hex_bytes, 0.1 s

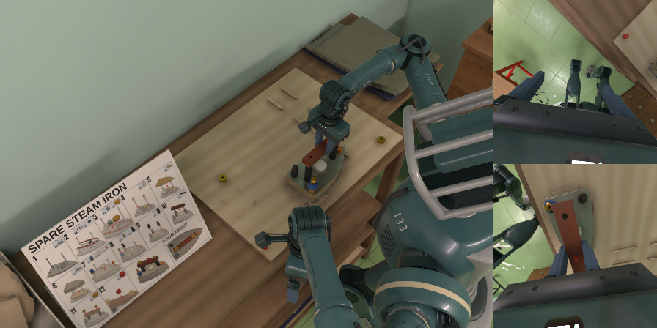R 220 1203 986, -1 100 1, -71 -2 71, 27. L 117 1095 543, 0 100 0, 30 0 95, 110. Base. Camera 1361, 0 79 61, 100 0 0

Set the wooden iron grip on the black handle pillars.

7F3800830800800800DC6800800800800800800000800800800
